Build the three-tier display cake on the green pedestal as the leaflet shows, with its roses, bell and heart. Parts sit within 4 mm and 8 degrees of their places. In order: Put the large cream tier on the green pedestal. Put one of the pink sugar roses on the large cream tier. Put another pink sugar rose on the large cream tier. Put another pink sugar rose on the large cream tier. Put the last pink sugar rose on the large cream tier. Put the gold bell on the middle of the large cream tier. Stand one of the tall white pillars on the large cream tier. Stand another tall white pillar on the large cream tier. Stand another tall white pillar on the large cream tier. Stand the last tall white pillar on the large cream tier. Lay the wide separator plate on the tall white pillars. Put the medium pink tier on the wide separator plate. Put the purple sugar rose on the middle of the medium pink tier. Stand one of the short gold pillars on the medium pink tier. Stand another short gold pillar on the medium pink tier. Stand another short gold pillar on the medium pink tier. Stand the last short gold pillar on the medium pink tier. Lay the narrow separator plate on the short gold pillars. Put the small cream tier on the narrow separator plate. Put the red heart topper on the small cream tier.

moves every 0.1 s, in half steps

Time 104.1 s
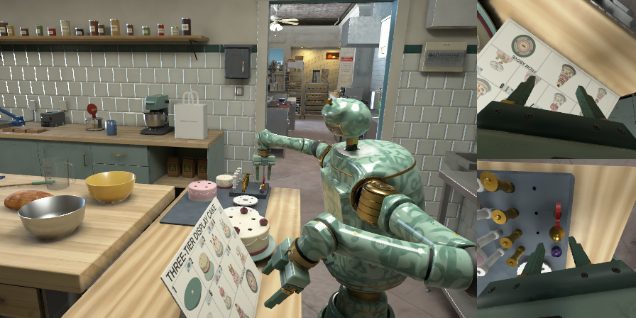C515 R532641664500600501600500509047e605600663 L520632425449582528502533406080e616594388

R502548501
R502544501
R500536500
R500524500
R503514500
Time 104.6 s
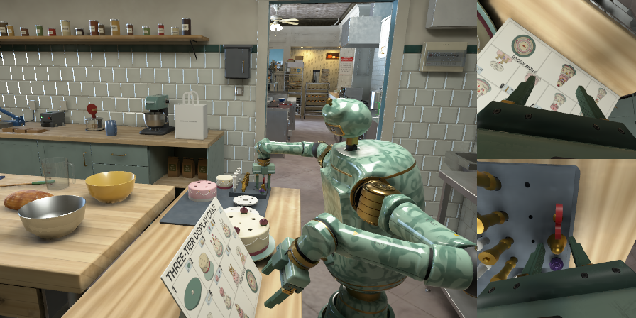C515 R532653664500600502600499509047e606601663 L520632425449582528502533406080e616594388

R503506500
hold
hold
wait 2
R500502500
R500506497
